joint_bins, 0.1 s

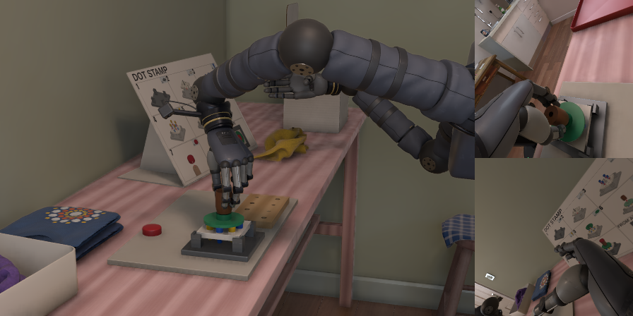R joints 25 25 10 100 -93 60 -132, 597 -227 260, 14 99 6, 99 -14 -3, 96, tips 15 -12 123, 21 106 124, 4 106 125, -13 107 122, -28 104 102. L joints 114 32 -135 78 114 -103 172, 522 330 114, 0 0 -100, 76 -65 0, 30, tips 15 -23 125, 24 -68 126, 6 -68 126, -10 -40 66, -21 -39 60. Torso joints 681. Base. Camera -49 1543 562, 39 -88 -26, -91 -41 0

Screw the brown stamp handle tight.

128 128 128 128 128 128 128 255 128 128 128 128 128 128 128 128 128 128 128 128 128 128 128 128 128 128 128 128 128 128 39 128 123 127 128 127 128 128 130 127 128 128 126 129 128 127 128 128 128 128
